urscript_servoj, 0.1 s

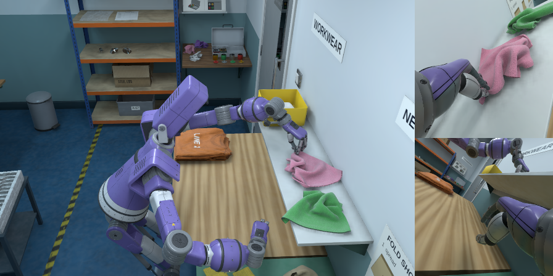R joints 72 75 -60 86 -22 59 84, 484 -284 942, 20 54 -82, 28 77 57, 34, tips 15 23 124, 21 71 125, 4 71 125, -13 71 122. L joints 125 8 -62 55 70 -73 8, 676 -43 1196, 16 -6 -99, -79 60 -16, 0, tips 13 -40 125, 22 -51 126, 3 -49 126, -12 -47 122. Torso joints 418. Base. Camera 211 -1328 2141, 4 83 -56, 100 -5 1
servoj([1.2585, 1.3141, -1.0388, 1.4971, -0.3898, 1.0270, 1.4629]) # right
rq_move(166) # right
set_thumb([0.015, 0.023, 0.124]) # right
set_index([0.021, 0.071, 0.125]) # right
set_middle([0.004, 0.071, 0.125]) # right
set_ring([-0.013, 0.071, 0.122]) # right
servoj([2.1888, 0.1318, -1.0739, 0.9569, 1.2183, -1.2782, 0.1332]) # left
rq_move(255) # left
set_thumb([0.013, -0.040, 0.125]) # left
set_index([0.022, -0.051, 0.126]) # left
set_middle([0.003, -0.049, 0.126]) # left
set_ring([-0.012, -0.047, 0.122]) # left
set_torso([0.418])
set_base([0.000, 0.000, 0.0000])

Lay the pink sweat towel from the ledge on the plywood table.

servoj([1.2615, 1.3168, -1.0376, 1.5002, -0.3902, 1.0268, 1.4659]) # right
rq_move(165) # right
set_thumb([0.015, 0.022, 0.124]) # right
set_index([0.021, 0.072, 0.125]) # right
set_middle([0.005, 0.072, 0.125]) # right
set_ring([-0.012, 0.071, 0.122]) # right
servoj([2.2130, 0.1545, -1.0872, 0.9845, 1.2415, -1.2560, 0.1538]) # left
set_thumb([0.021, -0.082, 0.099]) # left
set_index([0.019, -0.026, 0.112]) # left
set_middle([0.005, -0.035, 0.117]) # left
set_ring([-0.012, -0.046, 0.122]) # left
set_torso([0.416])
set_base([0.000, 0.000, -0.0001])
